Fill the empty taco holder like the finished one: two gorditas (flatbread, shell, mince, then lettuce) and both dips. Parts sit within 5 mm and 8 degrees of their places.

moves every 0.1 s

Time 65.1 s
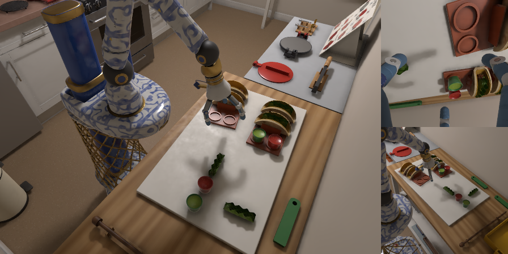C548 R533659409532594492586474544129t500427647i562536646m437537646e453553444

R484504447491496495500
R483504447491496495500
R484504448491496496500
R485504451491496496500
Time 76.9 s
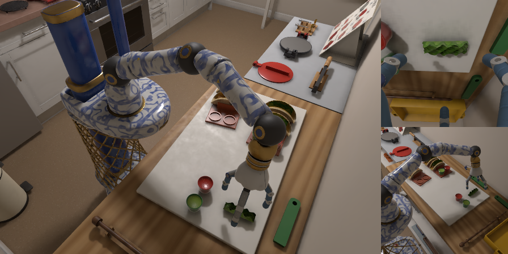C548 R539665326486595472556485419129t500428646i563536646m437536647e504600411

R499526496500499500500e505511499
R498531494e504512496
R497531493500499499500e504513495
R497526493
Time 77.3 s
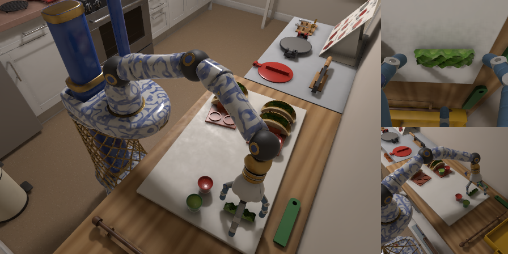C548 R538677323486595472557485419129t500428646i563536646m437536647e505606410

R497517495
R499510497500500500500
hold
hold
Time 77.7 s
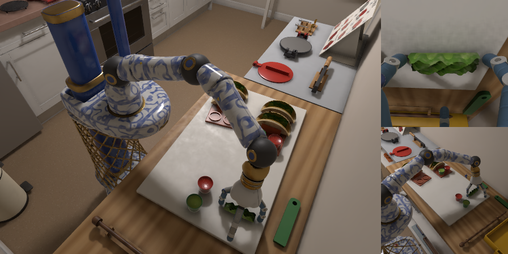C548 R538681322486595472557485419129t500428646i563536646m437536647e506608408

R499499500
hold
Rt500503500i497498500m502499500
Rt500509500i492495500m507496500
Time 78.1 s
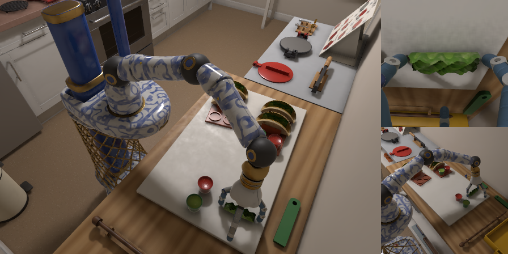C548 R537681322486595472557485419125t500429646i561535646m439535647e506608409

Rt500512500i489494500m510494500
Ri489494500m510494500
Rt500496501i500500501m510494500
Rt500494501m510494500
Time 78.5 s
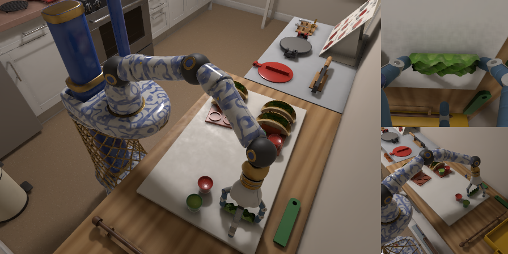C548 R537681322486595472557485419109t500433647i555533646m451528647e506608409

Rt500500501i495495501m502499500
Rt500507500i489493500m503499500
Rt500508500i489493500m502499500
Rt500508500m504498500
